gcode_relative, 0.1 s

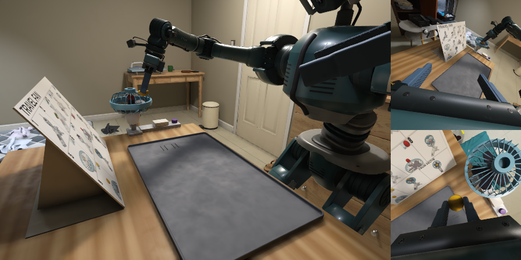R 533 -324 218, 32 -6 -94, -22 -98 -1, 34. L 412 286 348, 51 -74 -44, -79 -60 9, 110. Base. Camera 632 473 362, -33 -87 -36, -94 35 2

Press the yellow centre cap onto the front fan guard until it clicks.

T1 G91 G1 X2.4 Y-23.8 Z4.9 A-0.2 B-0.4 C-2.4 S24.7
